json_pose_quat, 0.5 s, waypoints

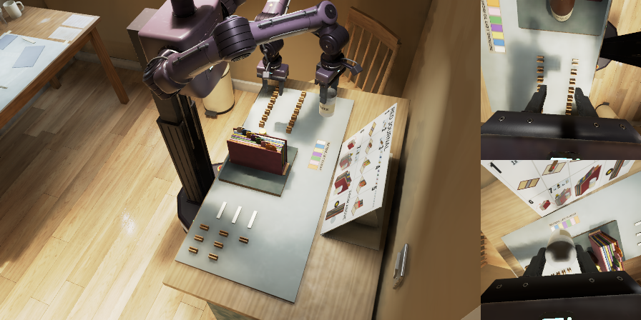R 538 3 319, 1 -1 -100, -33 -95 0, 53. L 308 102 196, 0 -1 -100, -100 0 0, 51. Base. Camera 689 -930 1185, -30 54 -79, 92 37 -10
{"right": {"position": [0.538, 0.003, 0.319], "rotation": [0.002, 0.986, -0.165, 0.004], "gripper": 0.053}, "left": {"position": [0.308, 0.102, 0.196], "rotation": [0.003, 0.707, -0.707, 0.003], "gripper": 0.051}, "base": [0.000, 0.000, 0.000]}

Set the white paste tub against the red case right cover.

{"right": {"position": [0.442, -0.094, 0.333], "rotation": [0.000, 0.967, 0.253, 0.001], "gripper": 0.043}, "left": {"position": [0.308, 0.100, 0.196]}}
